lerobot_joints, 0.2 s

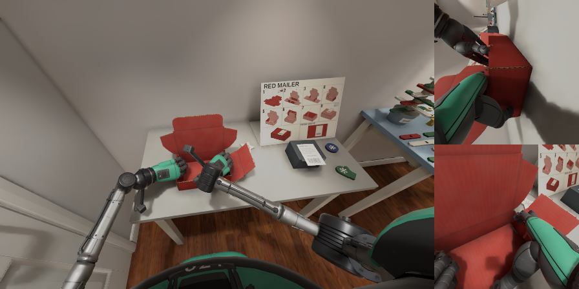R joints 21 18 -55 103 -16 -86 116, 455 -32 56, 33 31 -89, 64 -77 -3, 96, tips 15 -37 105, 21 130 107, 7 129 108, -14 134 103, -31 125 83. L joints 2 16 -11 92 72 -49 -125, 488 97 33, 74 -20 -64, 14 98 -14, 11, tips 14 -36 123, 21 -63 125, 4 -61 124, -12 -60 122, -28 -61 109. Torso joints 332. Base. Head -8 46. Camera 97 -11 606, 66 -10 -75, -14 -99 1
{"right_j1.pos": 20.6, "right_j2.pos": 18.5, "right_j3.pos": -55.5, "right_j4.pos": 103.2, "right_j5.pos": -16.0, "right_j6.pos": -86.0, "right_j7.pos": 115.5, "right_grip.pos": 100, "right_thumb_x.pos": 15.4, "right_thumb_y.pos": -37.0, "right_thumb_z.pos": 105.3, "right_index_x.pos": 20.7, "right_index_y.pos": 129.6, "right_index_z.pos": 107.0, "right_middle_x.pos": 6.9, "right_middle_y.pos": 129.2, "right_middle_z.pos": 108.2, "right_ring_x.pos": -13.7, "right_ring_y.pos": 133.5, "right_ring_z.pos": 102.7, "right_little_x.pos": -30.7, "right_little_y.pos": 125.2, "right_little_z.pos": 83.2, "left_j1.pos": 1.7, "left_j2.pos": 15.6, "left_j3.pos": -11.0, "left_j4.pos": 92.5, "left_j5.pos": 72.0, "left_j6.pos": -49.1, "left_j7.pos": -124.6, "left_grip.pos": 12, "left_thumb_x.pos": 13.7, "left_thumb_y.pos": -36.1, "left_thumb_z.pos": 122.6, "left_index_x.pos": 20.8, "left_index_y.pos": -63.4, "left_index_z.pos": 124.7, "left_middle_x.pos": 3.5, "left_middle_y.pos": -60.9, "left_middle_z.pos": 124.4, "left_ring_x.pos": -12.2, "left_ring_y.pos": -59.7, "left_ring_z.pos": 121.7, "left_little_x.pos": -27.5, "left_little_y.pos": -61.3, "left_little_z.pos": 109.2, "t1.pos": 331.8, "forward.pos": 0.0, "left.pos": 0.0, "turn_left.pos": 0.0, "pan.pos": -8.0, "tilt.pos": 46.0}

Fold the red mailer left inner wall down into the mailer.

{"right_j1.pos": 20.8, "right_j2.pos": 18.2, "right_j3.pos": -56.6, "right_j4.pos": 101.5, "right_j5.pos": -17.8, "right_j6.pos": -85.7, "right_j7.pos": 116.1, "right_grip.pos": 100, "right_thumb_x.pos": 8.7, "right_thumb_y.pos": -30.8, "right_thumb_z.pos": 109.8, "right_index_x.pos": 20.6, "right_index_y.pos": 130.1, "right_index_z.pos": 106.1, "right_middle_x.pos": 2.9, "right_middle_y.pos": 138.1, "right_middle_z.pos": 103.2, "right_ring_x.pos": -9.7, "right_ring_y.pos": 126.5, "right_ring_z.pos": 107.7, "right_little_x.pos": -29.8, "right_little_y.pos": 125.3, "right_little_z.pos": 83.0, "left_j1.pos": 1.6, "left_j2.pos": 15.0, "left_j3.pos": -11.0, "left_j4.pos": 91.0, "left_j5.pos": 73.2, "left_j6.pos": -48.2, "left_j7.pos": -127.6, "left_grip.pos": 0, "left_thumb_x.pos": 21.7, "left_thumb_y.pos": -66.1, "left_thumb_z.pos": 108.6, "left_index_x.pos": 19.8, "left_index_y.pos": -44.7, "left_index_z.pos": 117.7, "left_middle_x.pos": 4.2, "left_middle_y.pos": -51.4, "left_middle_z.pos": 121.1, "left_ring_x.pos": -12.2, "left_ring_y.pos": -58.0, "left_ring_z.pos": 121.6, "left_little_x.pos": -27.5, "left_little_y.pos": -59.3, "left_little_z.pos": 109.2, "t1.pos": 331.2, "forward.pos": -0.1, "left.pos": 0.0, "turn_left.pos": 0.0, "pan.pos": -8.0, "tilt.pos": 46.0}
